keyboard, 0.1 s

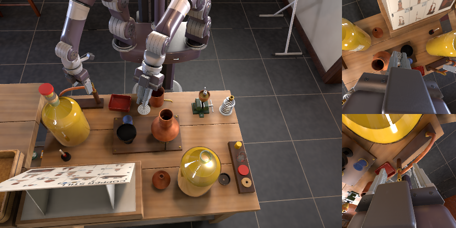R -356 908 670, 0 100 0, -87 0 49, 74. L -62 751 498, -23 86 -45, -89 -1 45, 13. Base. Camera 1813, 5 86 51, 100 -6 0

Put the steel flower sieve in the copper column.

L> d22 f2 w2 q2 x5
